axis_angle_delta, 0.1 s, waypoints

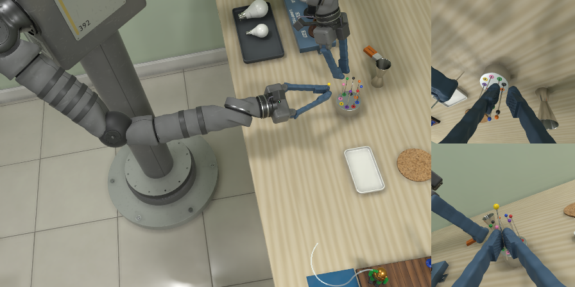R 645 282 110, 55 83 -10, 80 -56 -22, 0. L 634 372 104, 41 -9 -91, -3 99 -11, 12. Camera 1006 -392 1129, -41 31 -86, 74 66 -12

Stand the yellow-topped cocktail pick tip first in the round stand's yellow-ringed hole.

right position: 2.7 3.8 -2.0; rotation: -0.68 -0.72 -0.12 12.1
left position: 0.4 5.2 -4.0; rotation: 0.85 -0.08 0.52 6.8
